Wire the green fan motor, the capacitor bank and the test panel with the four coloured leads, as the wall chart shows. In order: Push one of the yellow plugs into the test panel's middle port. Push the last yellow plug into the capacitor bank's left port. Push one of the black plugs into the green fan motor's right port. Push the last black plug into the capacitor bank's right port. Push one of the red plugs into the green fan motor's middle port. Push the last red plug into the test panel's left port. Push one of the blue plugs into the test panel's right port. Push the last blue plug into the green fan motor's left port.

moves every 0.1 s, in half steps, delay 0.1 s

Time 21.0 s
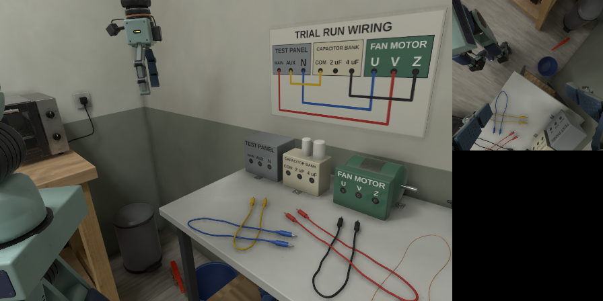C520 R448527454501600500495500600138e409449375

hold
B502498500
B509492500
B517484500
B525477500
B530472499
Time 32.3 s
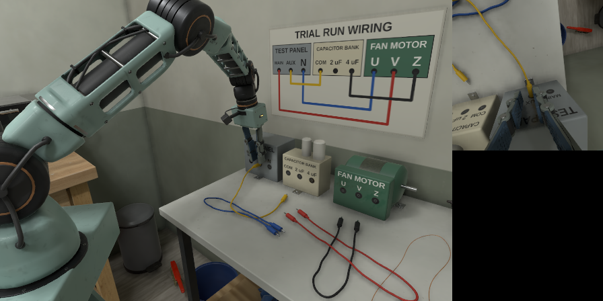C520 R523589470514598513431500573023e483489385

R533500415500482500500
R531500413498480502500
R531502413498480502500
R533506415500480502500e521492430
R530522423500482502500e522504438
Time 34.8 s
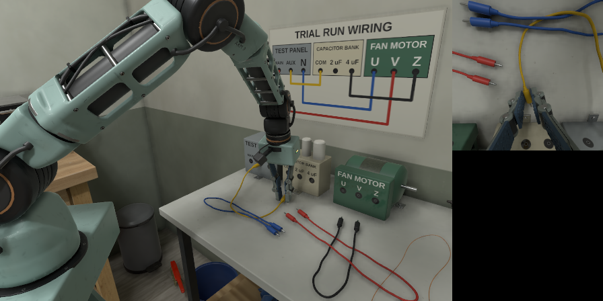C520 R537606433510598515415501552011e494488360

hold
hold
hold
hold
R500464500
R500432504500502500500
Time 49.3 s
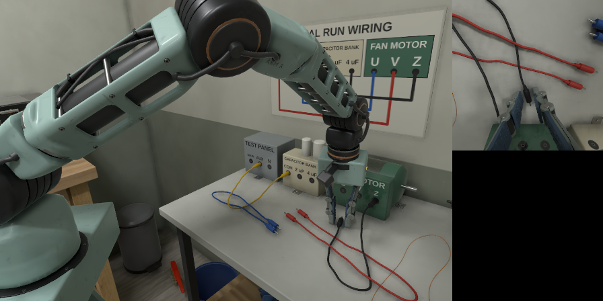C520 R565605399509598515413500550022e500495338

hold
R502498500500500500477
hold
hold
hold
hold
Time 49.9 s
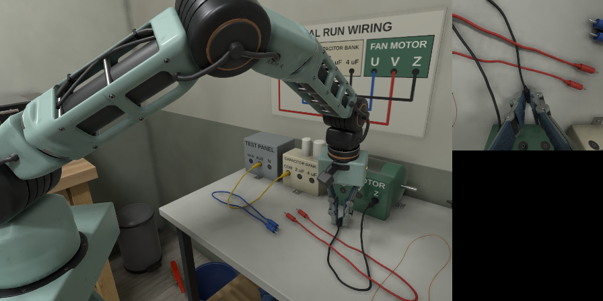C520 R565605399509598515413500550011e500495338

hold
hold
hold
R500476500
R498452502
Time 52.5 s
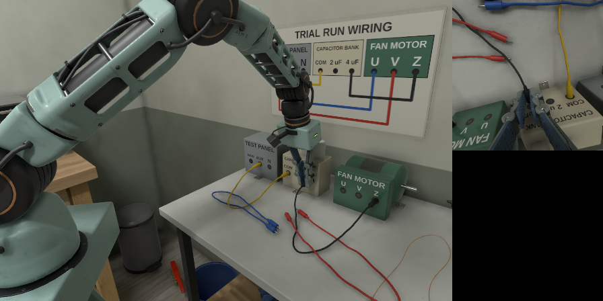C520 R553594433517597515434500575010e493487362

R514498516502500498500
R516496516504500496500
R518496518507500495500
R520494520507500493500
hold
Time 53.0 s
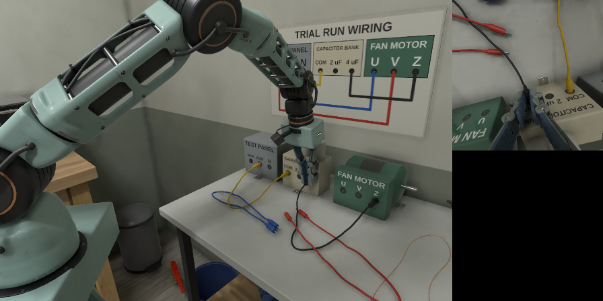C520 R555595435517597515434500575010e494489363

R520494520507500493500
hold
hold
R509496509504500496500
R498498500502500498500
R496498498500500500500
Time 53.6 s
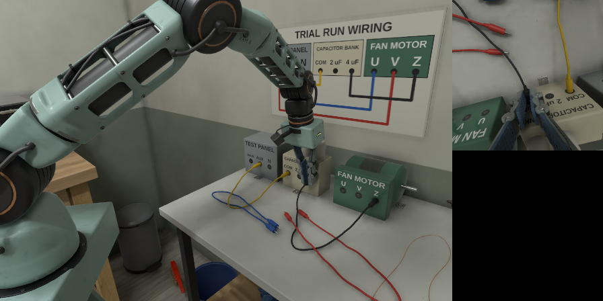C520 R555595435517597515434500575010e494489363

hold
R496498500
hold
R496498500500500500511
hold
hold
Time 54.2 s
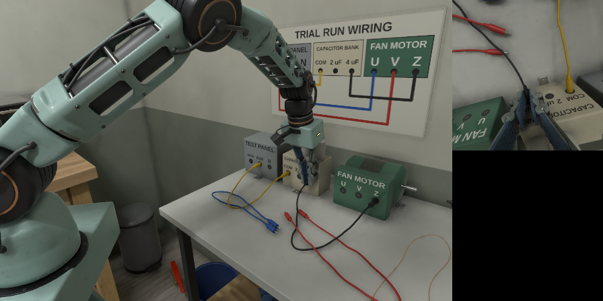C520 R555595435517597515434500575012e493488363

hold
R500500498
R500488498
R500476498500498500500
R499472492500490500500
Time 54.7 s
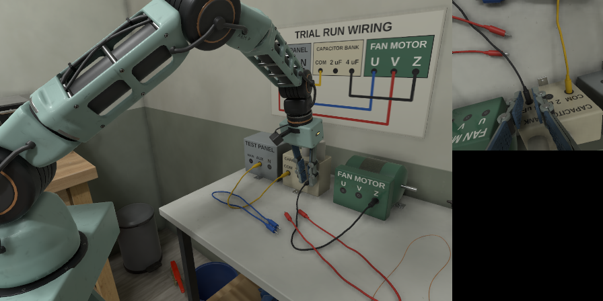C520 R555593435517597515434500575021e493488363

R496476481500478502500
R494486465500460502500
R493496455498446502500
R491500449498440502500e517514433
R489500449498438502500
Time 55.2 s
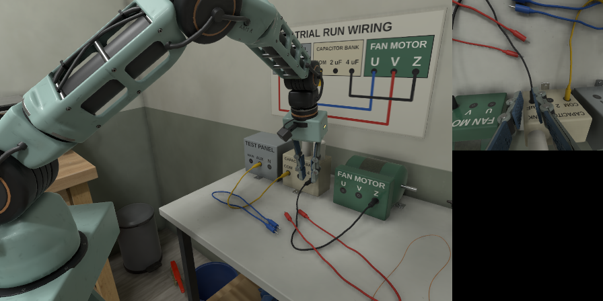C520 R554588428512598518416500554021e494486353

R491500447498436502500
R491498449498436502500
R491502449498438502500
R491500449498438500500
R491502455498444500500
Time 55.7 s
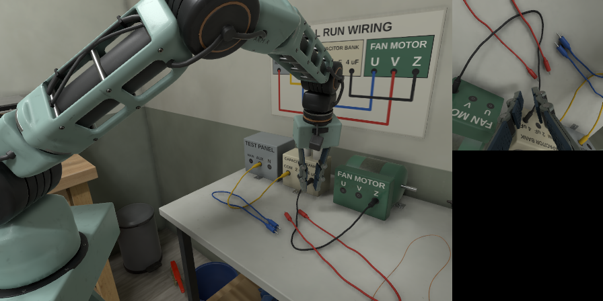C520 R551588414499598519400500497021e497490338

R492506465498456500500
R496522479498474500500
R497538492498488500500
R498538500
R500528500e510518497
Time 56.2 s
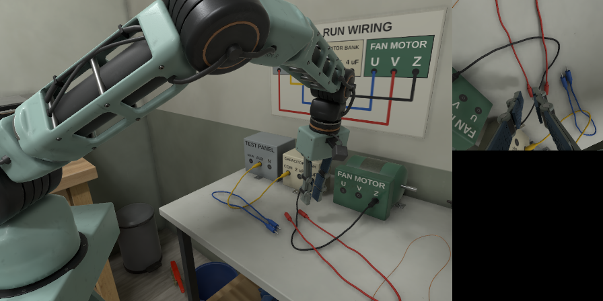C520 R549593406494598516407500464021e499494332

R500514500e507512495
Re502504498
R500500500
hold
R500502500
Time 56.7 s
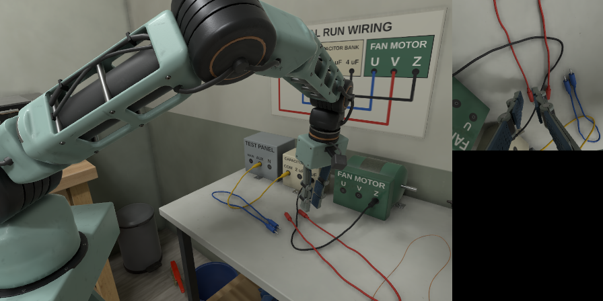C520 R549597406494599516407500464021e501497332

R500514502
R498526504500498500500
R498534504500496500500
R500532504
R500524502
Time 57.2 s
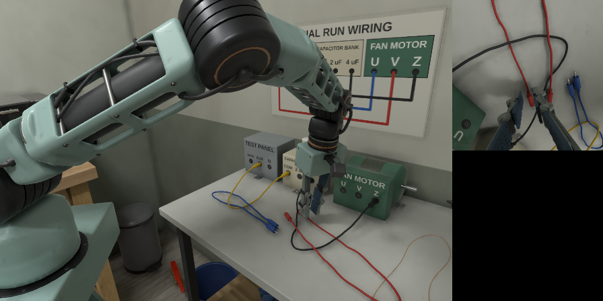C520 R549603406493599516408500462021e502499333

R500518502500500498500
R495510510
R492502519
R490500523
R490500521
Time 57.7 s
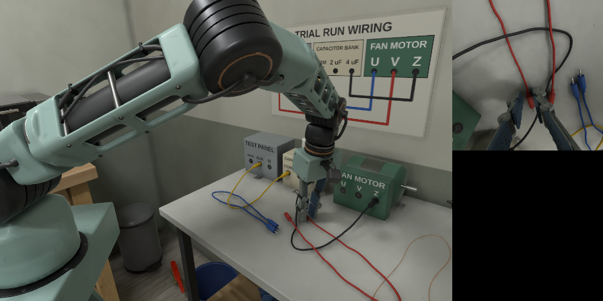C520 R548606409494599516408501462021e503501335

R495500514
hold
hold
hold
hold
R500500500500500500478
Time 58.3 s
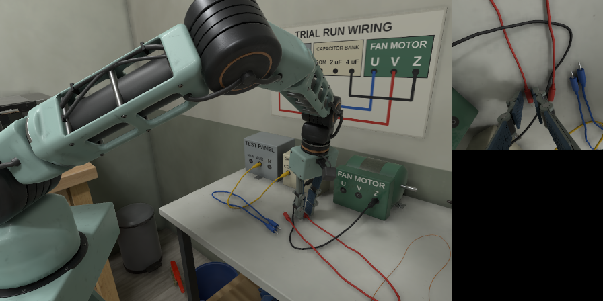C520 R547606412494599516408501462021e503500337

hold
hold
hold
hold
hold
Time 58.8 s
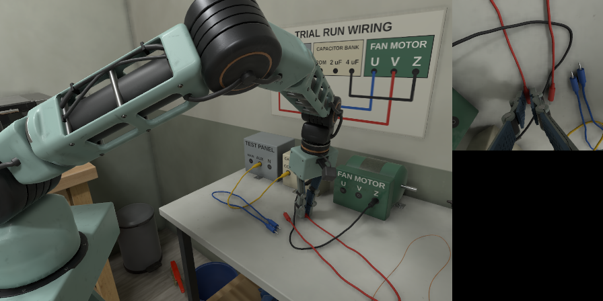C520 R547606412494599516408501462011e503500337

hold
hold
R505494486500506500500
R513486475500514500500
R525478468500532500500
R537474470500548502500
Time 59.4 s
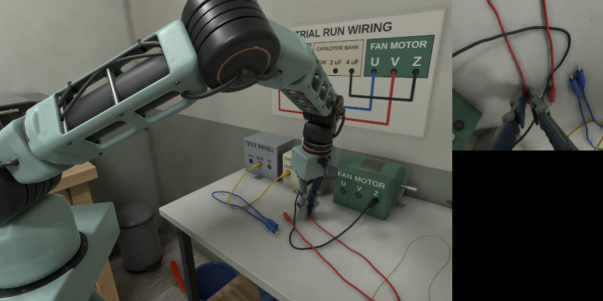C520 R548604409495599516406501467010e502499335

R543474474500556502500
R542476482498558500500
R541480490498560500500
R541484496500560500500e496490518
R544486499500560500500e498494522
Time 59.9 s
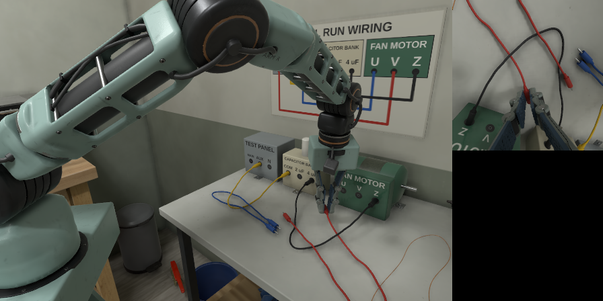C520 R559598403503599517402500517010e499493336

R546488503500560500500e499498530
R545492509500558498500e500500536
R541494510498554498500e504506539
R531496509500540500500e503506530
R519498506500526500500e502506522
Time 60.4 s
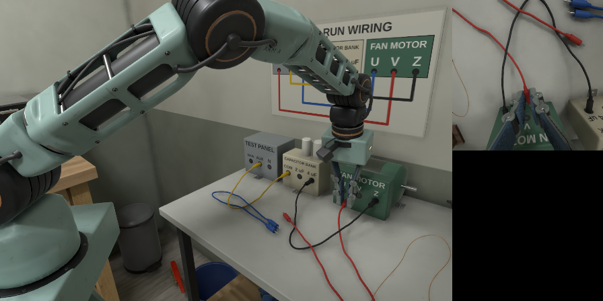C520 R571595404511599513425500566010e499493344

R510500503500512498500
hold
R500498500500500500500
hold
hold
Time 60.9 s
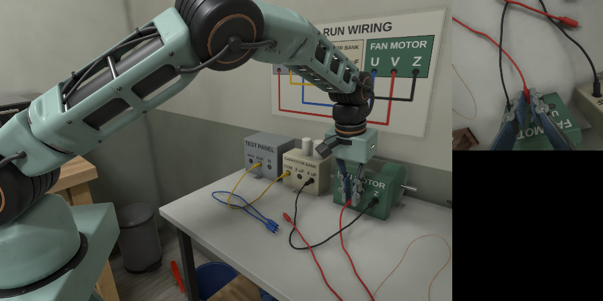C520 R574594405513598511434500575010e500494347

R504502504
R509502509
R513502511
R513498511
R513498511500500498500
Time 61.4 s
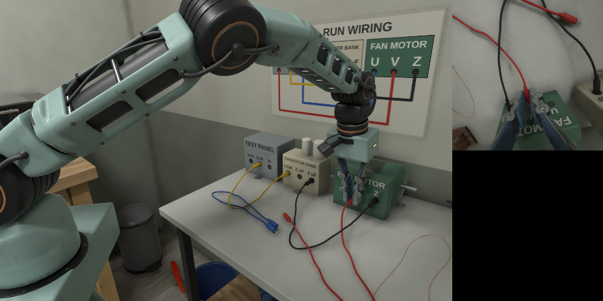C520 R575595406513599511434500575010e501496349

R515500514
R516498516502500496500
R516498516504500496500
R518496518507500495500
R520494520507500493500
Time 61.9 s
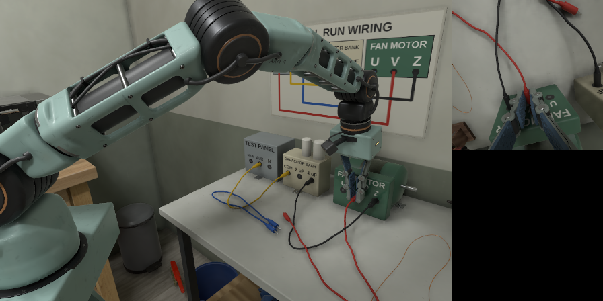C520 R578595409514598511434501575010e502499351

hold
R520494520
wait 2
R507496509502500496500
R498500500500500498500
R496500498500500500500
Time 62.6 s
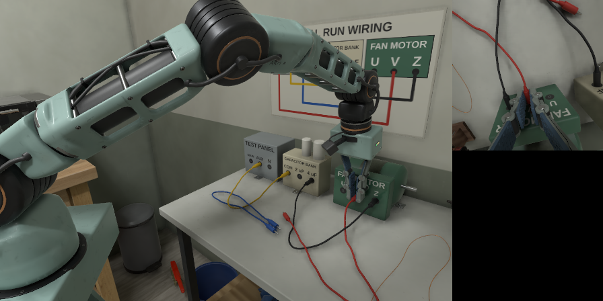C520 R578595409514598512434500575010e502499352

hold
R496500500
hold
R496500500500500502511
hold
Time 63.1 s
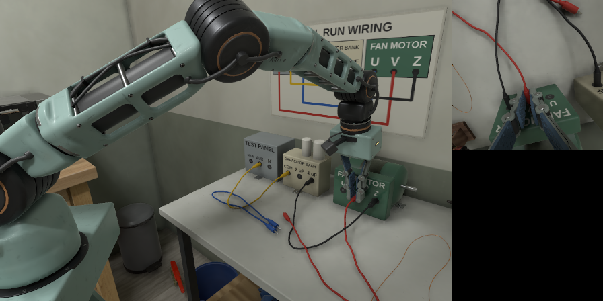C520 R578595409514598512434501575011e501498351

hold
hold
R500498498
R500488498
R498476500500498500500
R484470502500490500500
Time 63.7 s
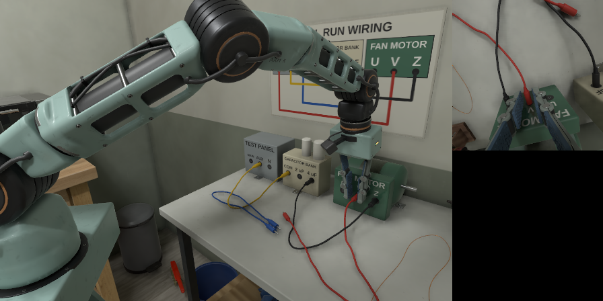C520 R578594409513598511434500575021e501498351

R465474506500478500500
R439486510500462500500
R416494514500448500500
R406498512500440500500
R402498514500438502500e484474460
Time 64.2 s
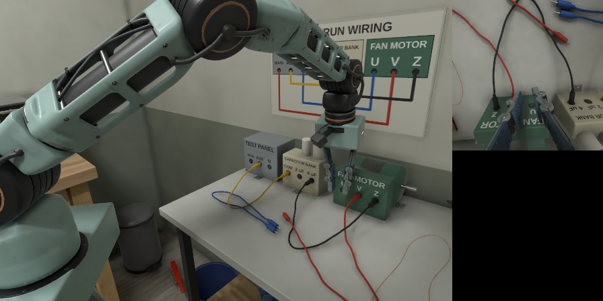C520 R565588411510598515416501554021e497489346

R404500514500438502500
R406500514500438502500
R418502514500446502500
R432506513500456502500
R457522508500474502500
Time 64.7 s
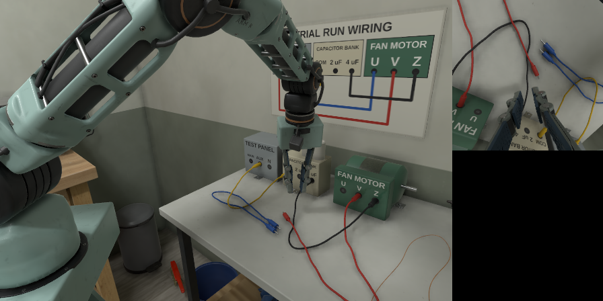C520 R540588415501599517400501501021e493483338

R484536502502490502500
R496540500
R500528500
R498514500
hold
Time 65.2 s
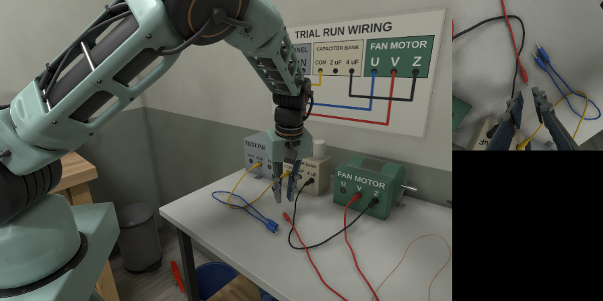C520 R534596416498598518401500488021e495486338

R502500500
hold
R500502500
R498506498498498500500
R496512498
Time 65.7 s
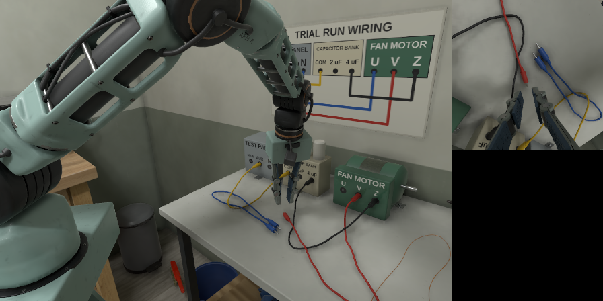C520 R534597416498598518401500488021e495486338

R496518498500496498500
R496524496
R498526496500498500500
R498526498
R500522500
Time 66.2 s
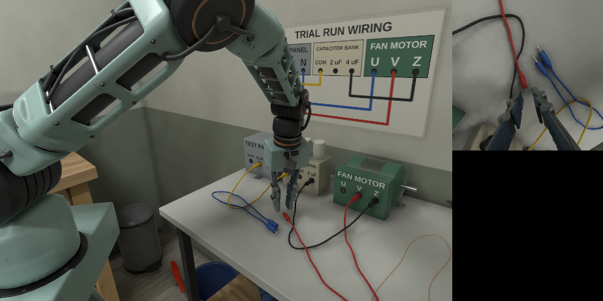C520 R533602415498599517401500486021e496488339

R500516498
R501506488
R502502478e500502480
R505500472
R505500474
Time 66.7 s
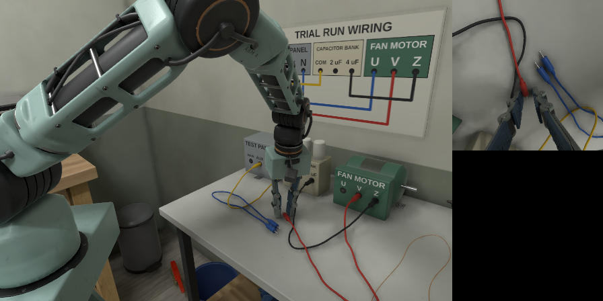C520 R533606413498599517401500485021e497489337

R501500486
R500500496
hold
hold
hold
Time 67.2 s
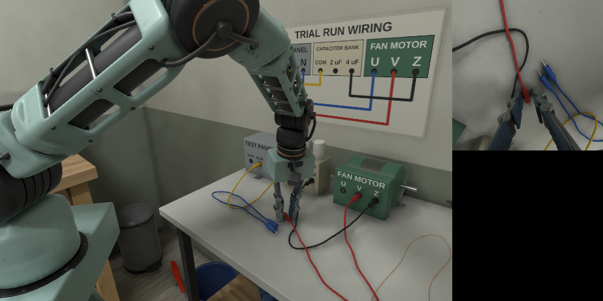C520 R534606409498599517401500485021e497489334

R500500500500500500478
hold
hold
hold
hold
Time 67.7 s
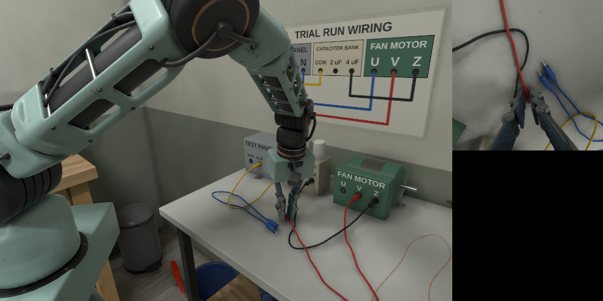C520 R534606409498599517401500485011e497489334

hold
hold
hold
R500480500
R500458502
R493442507500504500500
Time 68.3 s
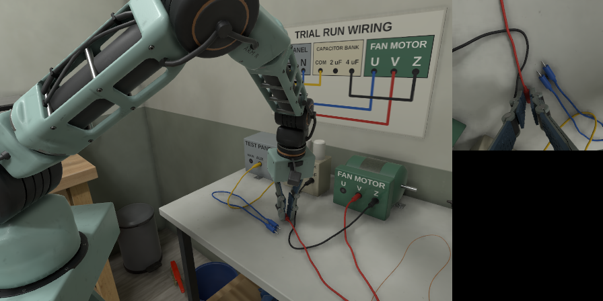C520 R534604409498599517401501485010e496488334

R486438519500510500500
R474438540498520500500
R464440559498528502500
R459452570500532502500
R460466574500534500500
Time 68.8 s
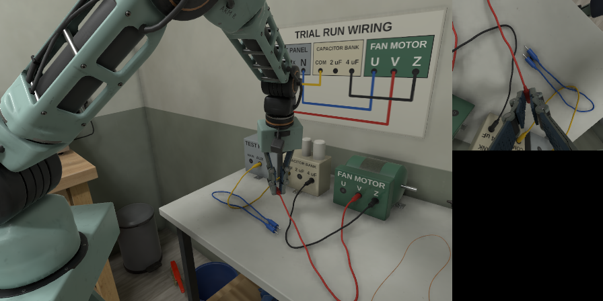C520 R529588417501599516400501500010e488478339

R464482577500536500500e482486558
R466494581500536500500
R470502581502534500500
R471500584502534500500
R473500584500536500500
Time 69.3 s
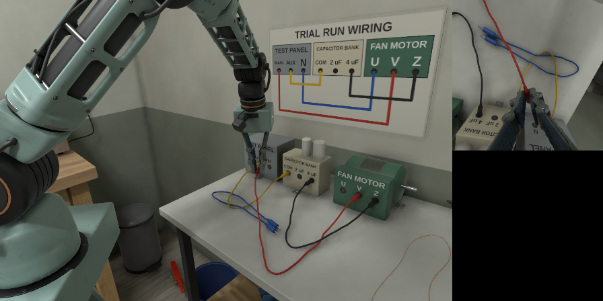C520 R519583439506599516405500532010e483474356

R475500588500536500500
R476502592500536500500
R481502590500534500500
R485504589502534498500
R485510585502532498500e489540571
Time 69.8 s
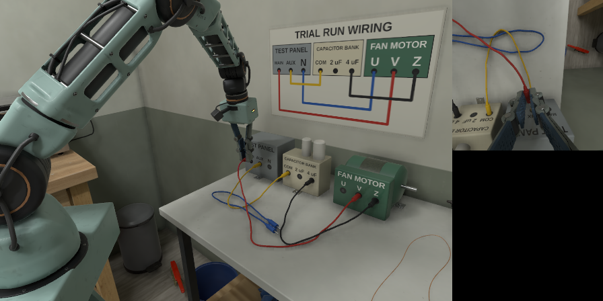C520 R513583460509599513419500559010e479479378

R490530561502522498500
R496550536502512500500
R501548514502504500500
R500536502
R500518498
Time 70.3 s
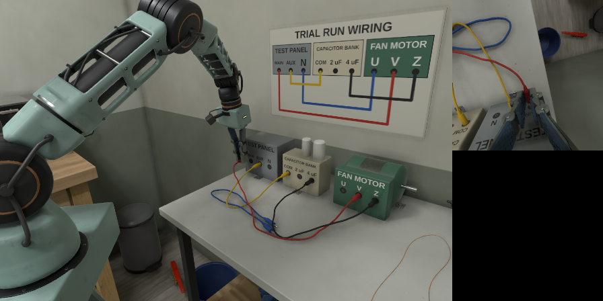C520 R510592477512599511434500575010e478489392

hold
R500500500
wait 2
R504500504500500498500
R509500509
R513500511
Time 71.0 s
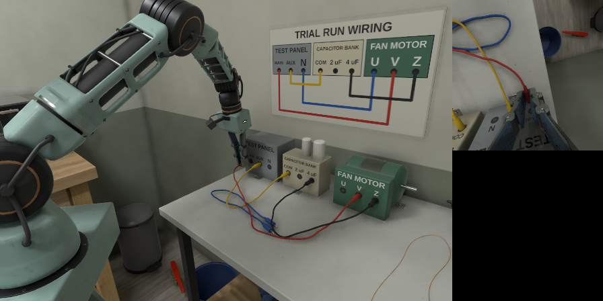C520 R511594477513598512433500575010e478490392

R513500511502500500500
R513500511
R515500514
R516500516502500498500
R516498516504500496500
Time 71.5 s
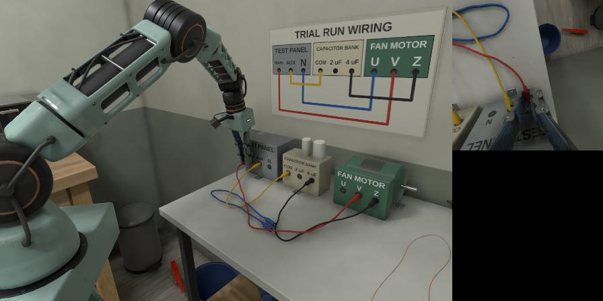C520 R514594480513598512434500575010e479493394

R520496520505500494500
R524494523507500493500
R518492520
hold
hold
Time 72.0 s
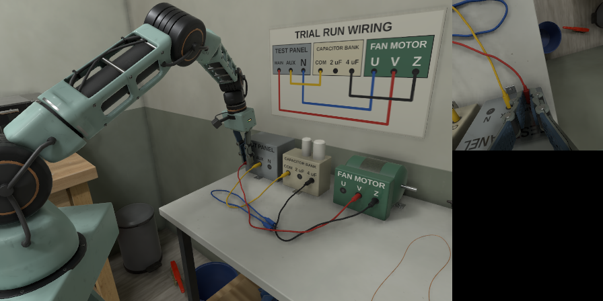C520 R515595481514598512434500575010e479495396

R507494509504500498500
R498498500502500500500
R496498498
R496498498500500500500
hold
